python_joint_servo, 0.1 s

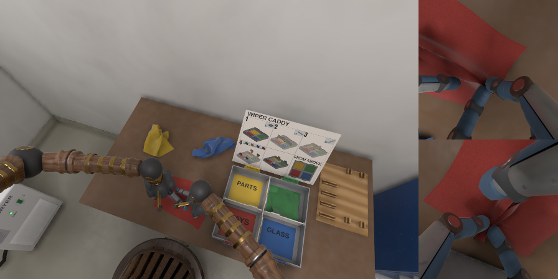R joints 69 43 -122 110 35 -85 73, 454 -166 18, 0 0 -100, 97 -26 0, 3, tips 0 -11 178, 146 0 158, 0 12 178, -141 0 162. L joints 41 46 -112 108 42 -88 57, 462 25 62, 0 1 -100, -94 33 1, 0, tips 0 8 179, 129 0 171, 0 -9 179, -121 0 176. Torso joints 590. Base. Camera 257 -259 1090, 45 15 -88, 31 -95 0
right.servo_j([1.210, 0.745, -2.137, 1.918, 0.609, -1.481, 1.269])
right.gripper.move(0.003)
right.move_thumb(0.000, -0.011, 0.178)
right.move_index(0.146, 0.000, 0.158)
right.move_middle(0.000, 0.012, 0.178)
right.move_ring(-0.141, 0.000, 0.162)
left.servo_j([0.721, 0.803, -1.957, 1.883, 0.731, -1.533, 1.003])
left.gripper.move(0.000)
left.move_thumb(0.000, 0.008, 0.179)
left.move_index(0.129, 0.000, 0.171)
left.move_middle(0.000, -0.009, 0.179)
left.move_ring(-0.121, 0.000, 0.176)
torso.move(0.590)
base.move(0.000, 0.000, 0.000)

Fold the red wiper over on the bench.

right.servo_j([1.210, 0.744, -2.140, 1.912, 0.606, -1.476, 1.268])
right.gripper.move(0.000)
right.move_thumb(0.000, -0.007, 0.179)
right.move_middle(0.000, 0.009, 0.179)
right.move_ring(-0.146, 0.000, 0.157)
left.move_thumb(0.000, -0.022, 0.156)
left.move_index(0.130, 0.000, 0.170)
left.move_middle(0.000, 0.032, 0.144)
left.move_ring(-0.120, 0.000, 0.176)
